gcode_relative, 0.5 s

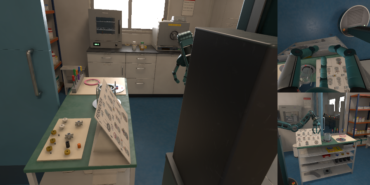R 50 579 310, 0 0 -100, -67 -75 0, 33, tips 0 -25 153, 21 12 152, -22 12 152. Base. Camera -338 -281 655, 15 89 -43, 99 -14 5

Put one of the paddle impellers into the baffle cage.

G91 G1 X-1.0 Y0.0 Z-0.1 A0.0 B0.0 C0.0 S33.9
M100 (base) -24.3 0.1 0.1
